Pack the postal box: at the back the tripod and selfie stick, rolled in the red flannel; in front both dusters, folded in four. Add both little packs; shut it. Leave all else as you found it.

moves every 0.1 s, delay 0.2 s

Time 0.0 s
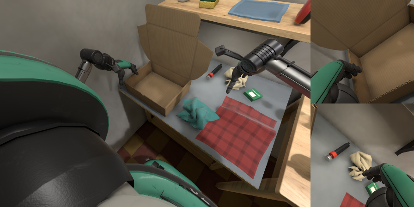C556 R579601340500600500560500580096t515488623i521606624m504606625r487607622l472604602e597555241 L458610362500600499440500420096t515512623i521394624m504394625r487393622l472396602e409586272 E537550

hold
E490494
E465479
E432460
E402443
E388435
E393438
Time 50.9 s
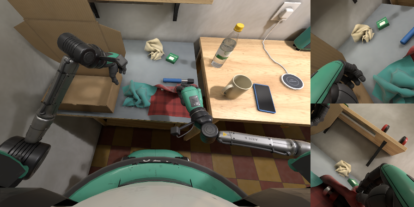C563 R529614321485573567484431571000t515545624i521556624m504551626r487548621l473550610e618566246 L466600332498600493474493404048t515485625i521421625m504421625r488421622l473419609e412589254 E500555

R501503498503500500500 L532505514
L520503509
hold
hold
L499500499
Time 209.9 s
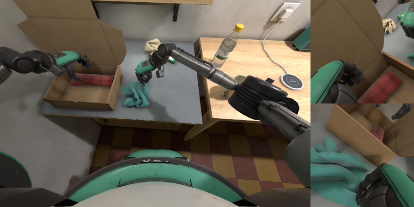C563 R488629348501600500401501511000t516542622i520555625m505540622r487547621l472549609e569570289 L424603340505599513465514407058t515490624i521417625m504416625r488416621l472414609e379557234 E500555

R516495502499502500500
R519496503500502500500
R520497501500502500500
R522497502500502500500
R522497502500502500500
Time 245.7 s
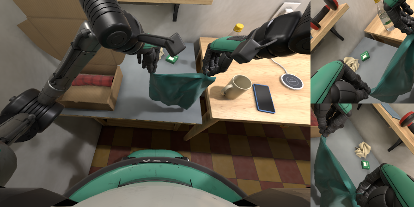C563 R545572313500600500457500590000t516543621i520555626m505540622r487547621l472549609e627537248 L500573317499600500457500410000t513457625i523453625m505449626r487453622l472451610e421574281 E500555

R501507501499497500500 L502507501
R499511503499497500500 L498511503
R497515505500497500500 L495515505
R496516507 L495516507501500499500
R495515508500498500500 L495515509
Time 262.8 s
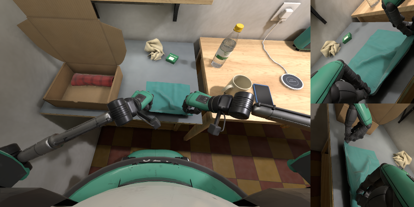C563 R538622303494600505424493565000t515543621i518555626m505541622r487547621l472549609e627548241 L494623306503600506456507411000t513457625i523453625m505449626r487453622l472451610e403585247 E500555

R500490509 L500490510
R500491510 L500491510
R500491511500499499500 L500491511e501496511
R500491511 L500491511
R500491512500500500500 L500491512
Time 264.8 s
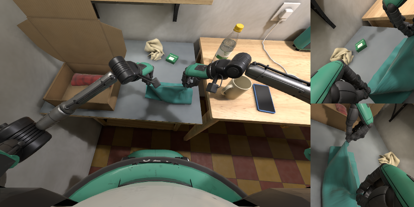C563 R539613331495600504424494564000t515543621i518555626m505541622r487547621l472549609e620555255 L494614335503600506456507411000t513457625i523453625m505449626r487453622l472451610e411583264 E500555

R501509513 L501509513
R501510512 L500509512
R500511511 L500510511
R500511511 L500511511
R500512510 L500513510
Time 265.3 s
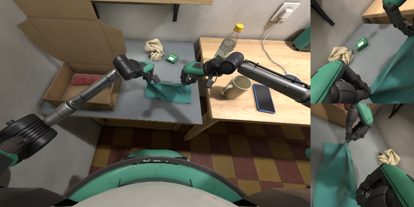C563 R539618338495600504424494564000t515543621i518555626m505541622r487547621l472549609e617559259 L495619342503600506456507411000t513457625i523453625m505449626r487453622l472451610e414583267 E500555

R500514510 L500514510
R501515509 L500514509
R501514508 L500513508
R501509504 L500509505
R500503501
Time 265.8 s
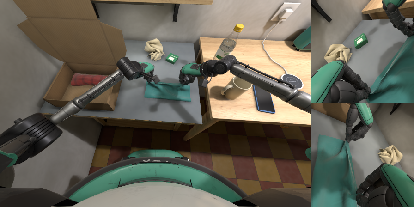C563 R539626344495600504424494564000t515543621i518555626m505541622r487547621l472549609e613563263 L495626348503600506456507411000t513457625i523453625m505449626r487453622l472451610e417584268 E500555

hold
hold
hold
R500502501 L500502501
R501505502500501500500 L499505502
R501507502 L499507503
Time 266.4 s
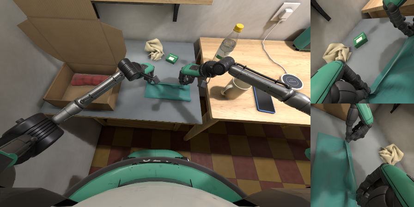C563 R539627344495600504424493564000t515543621i518555626m505541622r487547621l472549609e612564263 L495628349503600507456507411000t513457625i523453625m505449626r487453622l472451610e418584268 E500555

R501507502 L500507503
L500504502
hold
hold
hold
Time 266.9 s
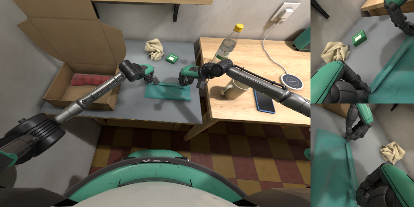C563 R539630345495600504424493565000t515543621i518555626m505541622r487547621l472549609e611565263 L495631350503600506456507411000t513457625i523453625m505449626r487453622l472451610e419585268 E500555

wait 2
Rt502516493i501486494m500501500r500502501l499502500 Lt505474488i497511495m500507496r500498500l500498500
Rt501503499i502497498m499511503r500508501l499507501 Lt503491495i498500499m499497498r499490501l498491501
Rt500487502i502511500m498524504r499520502l499518501 Lt502511499i498485501m499486500r500485500l498479501
R500500500t499481503i502514500m499524504r500516500l500520500 Lt501520501i499478502m500484499r500484500l500478500
Rt499478503i501513499m500519501r501510499 Lt502526502i498476501m500486500r501490499l502485499
Rt500489502i500507500m501510500r501507499l501507499 Lt501516501i499487500r500491500l502495499
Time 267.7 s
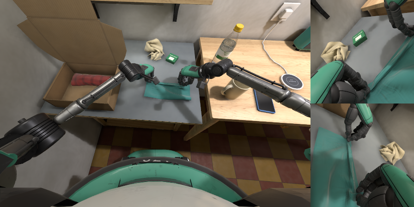C563 R539630345495600504424493565004t516539622i520560625m503555625r487560623l471560610e611565263 L495631350503600507456507411000t513456622i522448624m504440626r487442622l470437611e419585268 E500555

Rt500497500i500502500m501505499l501503500 Lt500506500i499495500m500498500
Rt500501500i500499500 Lr500496500
Ri500499500 Lt500499500
hold
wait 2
R501491500 L502491499499503501500t500505500i500495500m500495500r500494500l500494500
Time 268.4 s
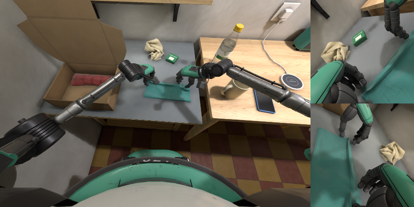C563 R539630345495600504424493565030t515524624i521569625m504570625r488570622l472572610e611565263 L495631350503600507456507411031t515476624i521430625m504430625r487430622l473428610e419585268 E500555

R501483500 L503483499498506501500t500511500i500489500m500489500r500489500l500490500
R502479500 L504481499499507500500t500512500i500488500m500488500r500488500l500490499
R503481499500500501500 L504486498499508500500l500492499
R503482498e507490499 L505491498499511500500
R504484498500501500500 L507495498499514501500
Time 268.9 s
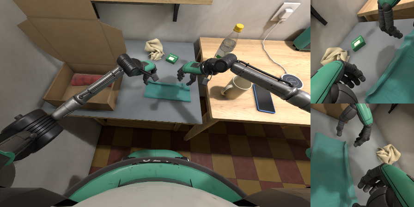C563 R540623345495600505424493565030t515524624i521569625m504570625r488570622l472572610e612563263 L496625349502600505448505415052t515486624i521420626m504420625r487419622l473418609e418583270 E500555

R505484498 L508497497499515501500
R506484497500502500500 L509497495499516500500e498491509
R507485496 L510498494500516500500
R508485496500502500500 L512498494500516500500
R508485496 L513499493499516500500
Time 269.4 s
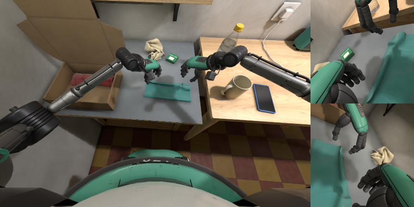C563 R543615344495600505426492567030t515524624i521569625m504570625r488570622l472572610e616558261 L500623347502600503427503431056t515489624i521418626m504418625r487417622l473415609e417579274 E500555

R509486495499501500500 L513498493499516500500
R509487494499501500500 L513499493499515501500
R508486494500502500500 L514499492499515501500
R508487495500502500500 L513499492500516500500
R508487495500502500500 L513499493500516500500
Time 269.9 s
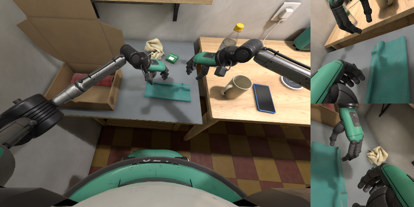C563 R547607341495600505428493569030t515524624i521569625m504570625r488570622l472572610e620553258 L507622343502600501410502455056t515489624i521418626m504418625r487417622l473415609e420576279 E500555

R507487495 L512499493499516500500
R506487495500501500500 L512499493499516500500
R505488495500502500500 L511501493500514501500
R504488496500502500500 L510503493500513501500
R504488496499502500500 L509507493500512500500
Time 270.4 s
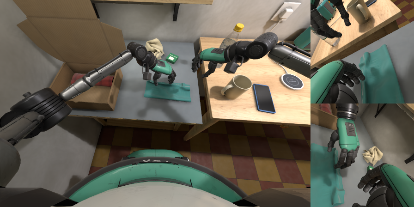C563 R551600339495600506430492571030t515524624i521569625m504570625r488570622l472572610e623549254 L514622340501600500401501484056t515489624i521418626m504418625r487417622l473415609e426575283 E500555

R504488496499502500500 L509509493500512500500
R504488496500503500500 L509511493499512501500
R503489496 L509510493500511501500
R502493498500501500500 L505506496500507500500
hold
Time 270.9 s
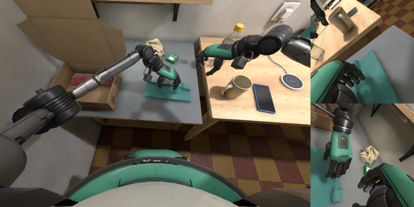C563 R553594337495600505433493574030t515524624i521569625m504570625r488570622l472572610e625545251 L519626336500600499400500507056t515489624i521418626m504418625r487417622l473415609e432575285 E500555

L500500500
hold
hold
L500503500
L499507500
L499509499501500500500
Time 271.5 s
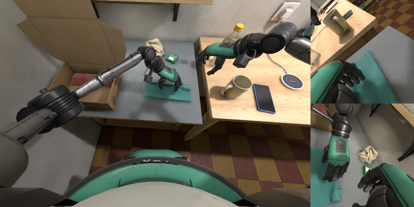C563 R554593336495600505434493574030t515524624i521569625m504570625r488570622l472572610e625544251 L520627335500600499401500511056t515489624i521418626m504418625r487417622l473415609e434575285 E500555

L500508499501500499500
L500505500
hold
hold
hold
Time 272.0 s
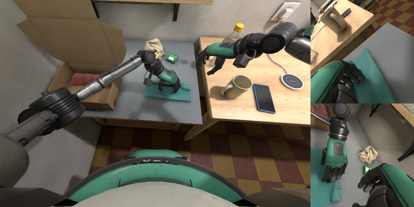C563 R554593336495600505434493574030t515524624i521569625m504570625r488570622l472572610e625544251 L519631335501600500401501511056t515489624i521418626m504418625r487417622l473415609e435576284 E500555

hold
L500501500
L500502500
L500503499
L500502499
L500502500
L500503500
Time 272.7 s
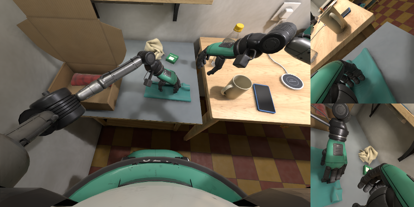C563 R554593336495600505434493574030t515524624i521569625m504570625r488570622l472572610e625544251 L520632335501600500401501511056t515489624i521418626m504418625r487417622l473415609e435576284 E500555

hold
hold
L499502500
R500500500
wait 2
Lt500494500i500505500m500505500r500505500l500506500
hold
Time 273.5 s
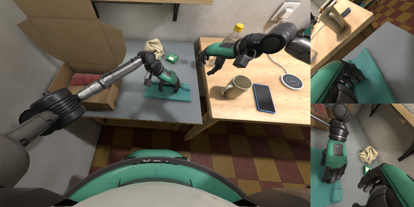C563 R554593336495600505434493574030t515524624i521569625m504570625r488570622l472572610e625544251 L520632335501600500401501511056t515489624i521418625m504418625r487417622l473415609e435576284 E500555

Lm500505500r500505500l500506500
Li500505500m500505500r500505500l500506500
Lt500495500i500505500m500505500r500505500l500506500
Li500505500m500505500r500505500l500506500
Lt500495500i500506500m500505500r500505500l500505500
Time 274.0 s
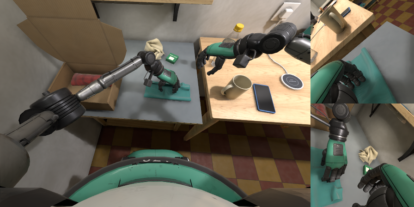C563 R554593336495600505434493574030t515524624i521569625m504570625r488570622l472572610e625544251 L520632335501600500401501511049t515487624i521423626m504424625r488424622l473424609e435576284 E500555

Lt500494500i500506500m500505500r500505500l500506500
Li500506500m500505500r500505500l500505500
Lt500494500i500507500m500505500r500505500l500505500
Lt500493500i500507500m500505500r500506500l500505500
Lt500493500i500508500m500505500r500506500l500505500
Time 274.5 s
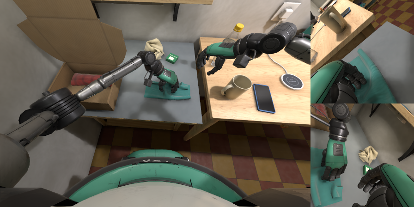C563 R554593336495600505434493574030t515524624i521569625m504570625r488570622l472572610e625544251 L520632335501600500401501511039t515484625i521429626m504432625r488432622l473432609e435576284 E500555

Lt500493500i500508499m500505500r500506500l500504500
Lt500492499i500509499m500505500r500506500l500504500
Lt500492499i500509499m500505500r500506500l500504500
L500502499t500492500m500505500r500506500l500504500
Lt500493500i500506500m500505500r500506500l500504500
